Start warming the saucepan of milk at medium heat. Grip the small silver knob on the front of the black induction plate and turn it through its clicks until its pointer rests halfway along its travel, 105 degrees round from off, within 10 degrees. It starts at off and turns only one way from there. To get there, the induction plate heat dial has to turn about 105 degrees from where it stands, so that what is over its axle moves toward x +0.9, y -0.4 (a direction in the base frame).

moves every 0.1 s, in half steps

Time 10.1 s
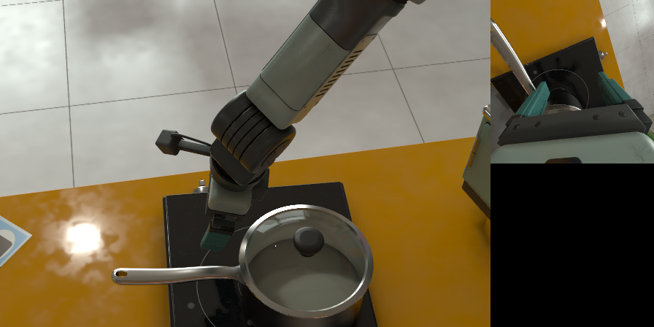C550 R492726418480595522508479597094e557611426

R500500500500500500460
R499502506492506501460
R498506516480514503460
R496510529470522502460
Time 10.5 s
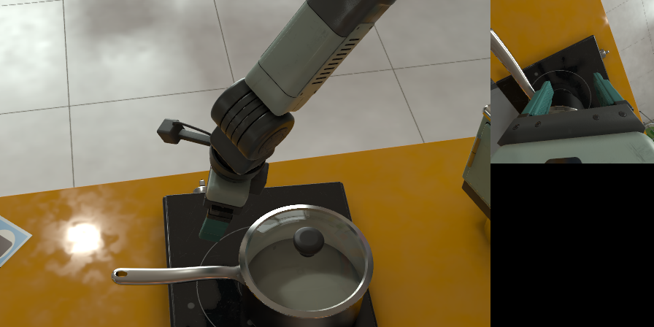C550 R492727420480597514515489598071e557610429

R495514537464526499462
R494516543459528497500
R493518549457530496500
R493520549457532494500
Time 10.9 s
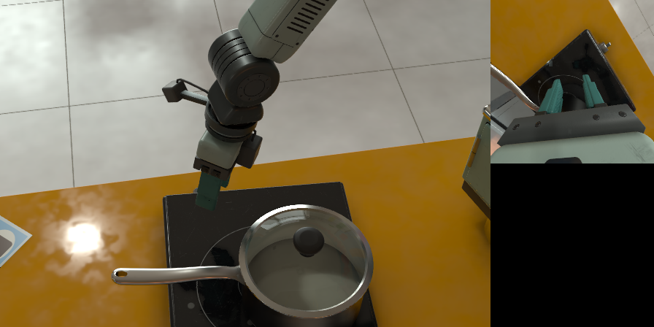C550 R491730430482598489536517592040e554612450

R492520547458530492500
R495522549460530489500
R494522547460528487500
R494522547460528485500
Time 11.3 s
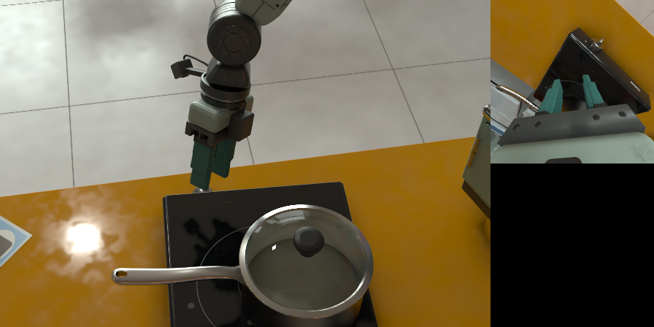C550 R489735440485592464557538573040e553622477

R492522547459528483500
R494524547461526479500
R494526545461524477500
R494528545460524475500
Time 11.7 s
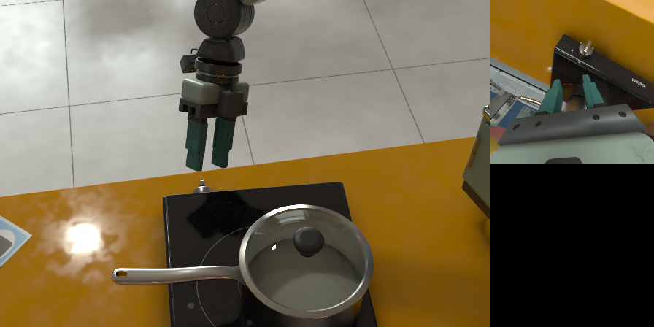C550 R488740450490580441575545548040e555638497

R494530545462522475500
R496532545462520473500
R496530543464520471500
R494532543463518467500
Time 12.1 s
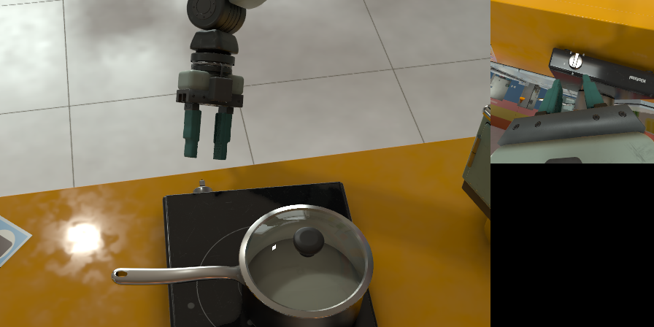C550 R487746460494562422590537523040e555658507

R493534539463516467500
R494536533465514466500
R496534529467512464500
R498530518467508466500
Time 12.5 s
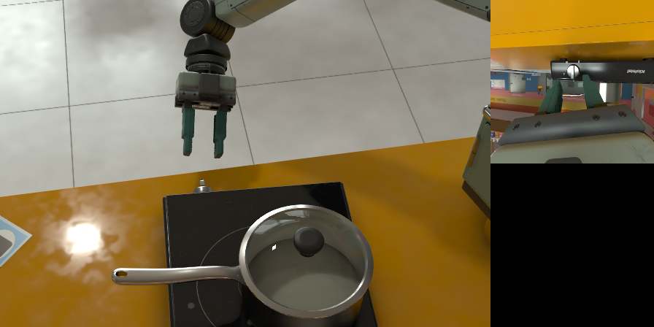C550 R486754467499541409599516506040e553681506

R501524504472506472500
R501516494481504478500
R501508492488502486500
R501502492493500493500
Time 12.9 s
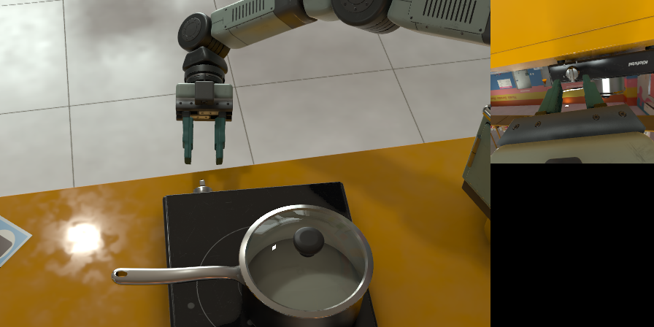C550 R486756466502529404600503503040e550697499

hold
hold
hold
hold
R500502486498498498500
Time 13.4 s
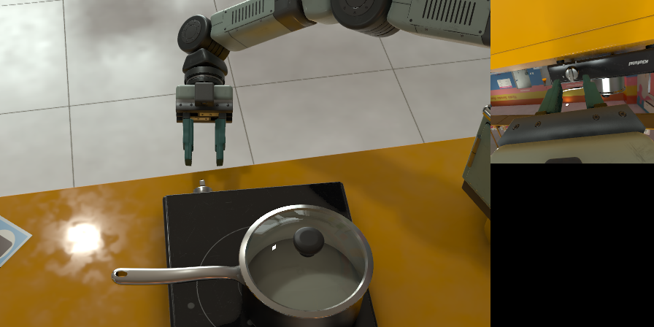C550 R486757466502527404600502503040e550698498

R498506472498496498500
R499508462496494499500
R499508462496496499500
R499508466498496498500
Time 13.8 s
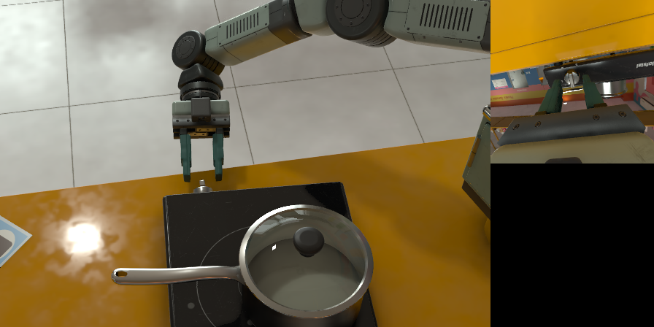C550 R486758458506525403600501506040e549700495

R500504474
R500504482
R499502492
R501502496
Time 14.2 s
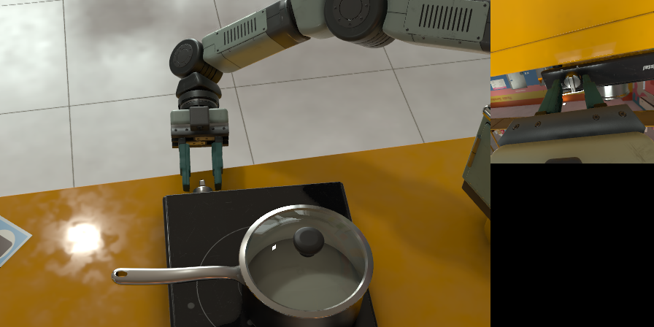C550 R486759454507525403600501507040e548700494

hold
R500500500
hold
R498500500500500500467
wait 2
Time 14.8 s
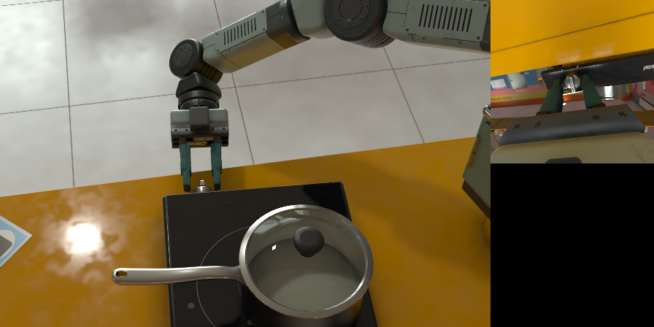C550 R486759454507525403600501507037e548700494

hold
hold
hold
R500500500499502496500
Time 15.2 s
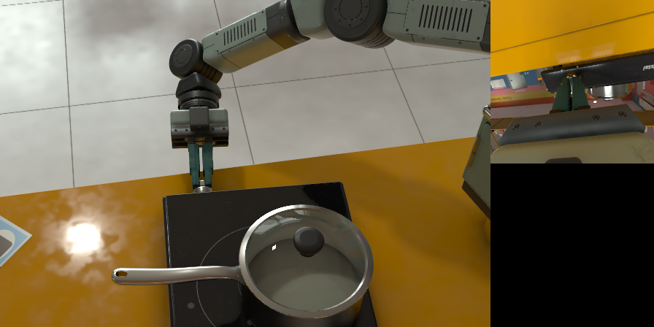C550 R486759454507525403600500507009e548700493

R500500500500506484497
R500500500501510466504
R500500500504514443500
R500500500504518427500
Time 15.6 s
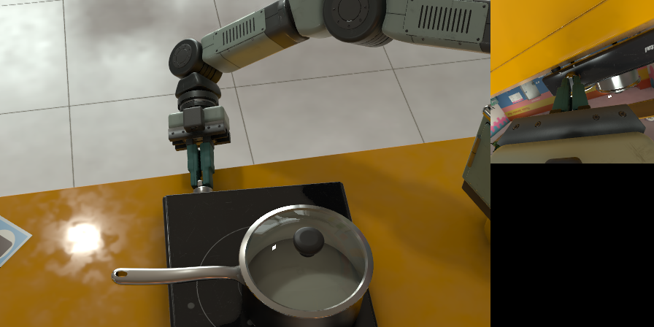C550 R486759454507525404595470500009e547699493

R502500500505522417500
R502500500506524412500
R502500500506524408500
R502500500504524411500
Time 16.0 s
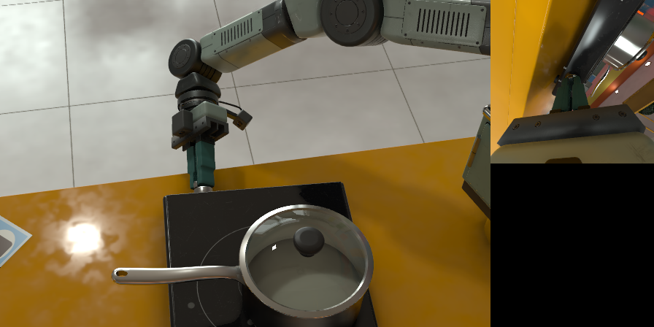C550 R486759454508525403556419484009e546699492

R500500498506524410500
R500500498506524412500
R500498498506520423500
R500498498505518435500
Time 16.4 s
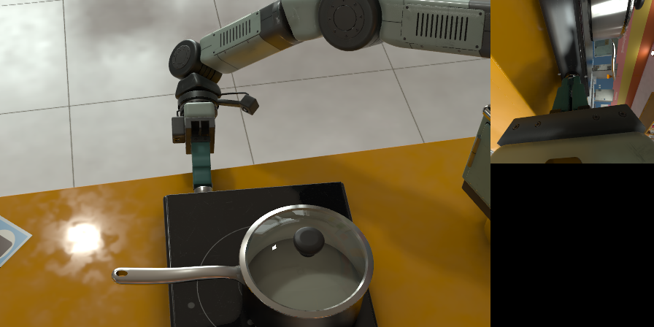C550 R486759455508524403497403475008e545698490

R500498498503514451500
R500498498502510467500
hold
R500498498499502496500
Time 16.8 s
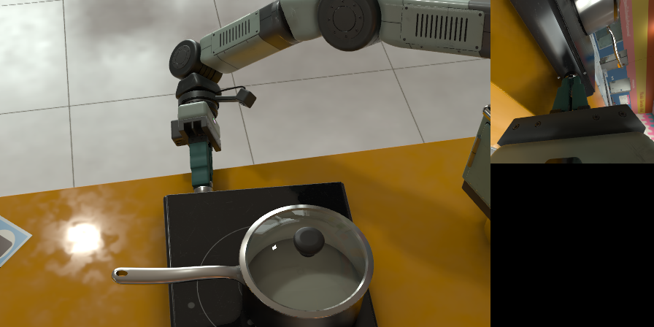C550 R486759455507524403476406475008e545698490

hold
hold
R500498498500500500525
hold
hold
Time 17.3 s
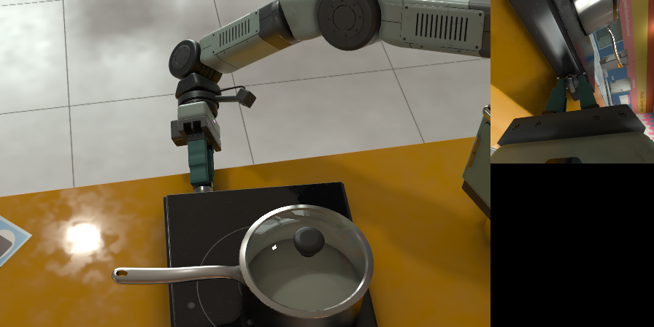C550 R486759454507524403476406475032e545698490

hold
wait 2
R501498506
R500496516
R502490528
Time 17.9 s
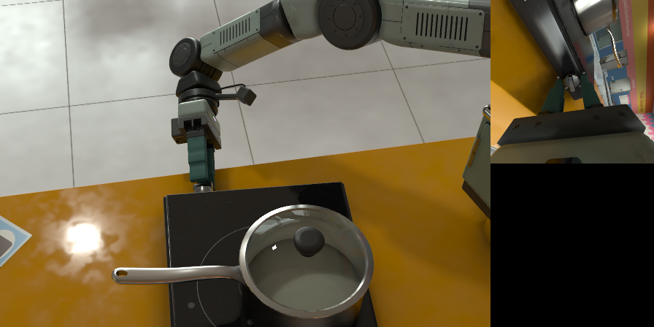C550 R486759456507524403476406475033e545698490

R507484539
R511478549
R513476553
R514478546
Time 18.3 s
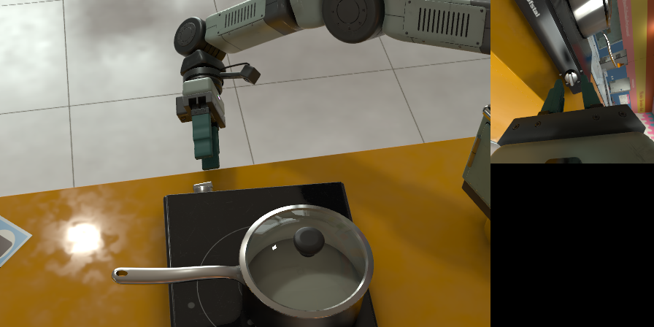C550 R488754466507524403476406475033e547697494

R511482537
R507486525
R506490515
R505494507
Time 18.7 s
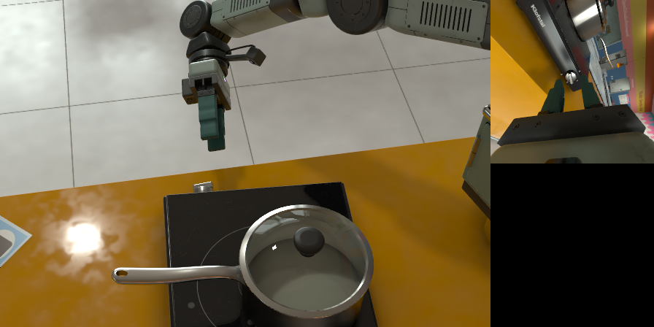C550 R490751472507524403476406475033e549695497

hold
R500500500
hold
hold
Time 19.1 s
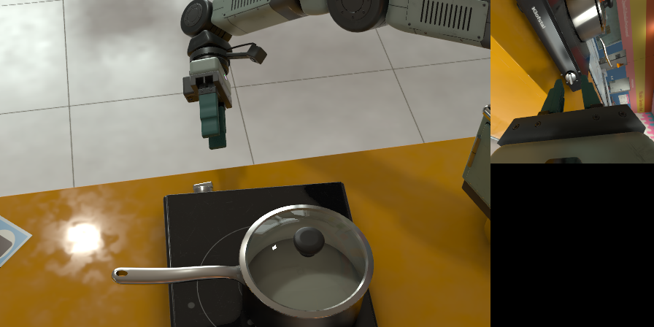C550 R490751472507524403476406475033e549695497

hold
hold
hold
hold
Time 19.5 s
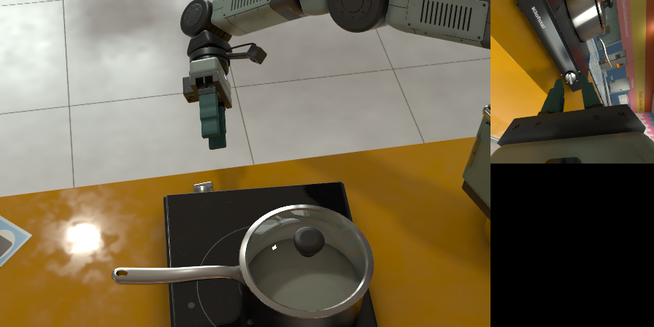C550 R490751472507524403476406475033e549695497

hold
hold
hold
hold
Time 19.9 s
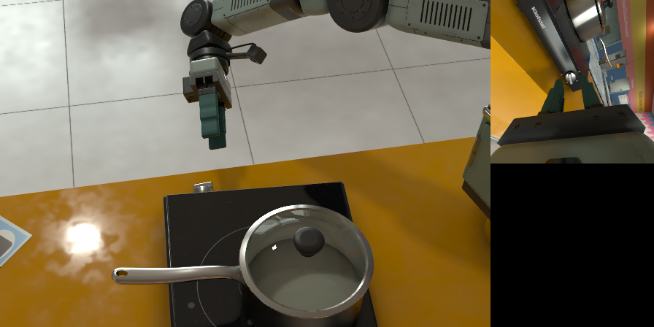C550 R490751472507524403476406475033e549695497

done
